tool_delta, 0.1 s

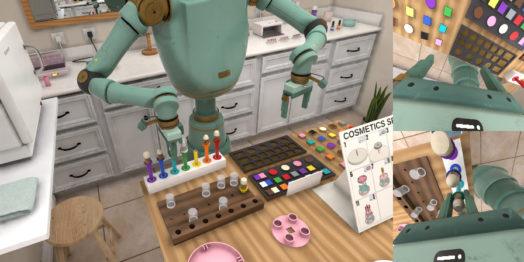R -119 589 750, 0 100 -1, -41 1 91, 26. L 351 542 932, -1 100 0, -83 -1 -56, 110. Base. Camera 713, -3 55 83, 100 6 0

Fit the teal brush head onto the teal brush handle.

R501502505499500500474 L501501500500500500500 B500500500
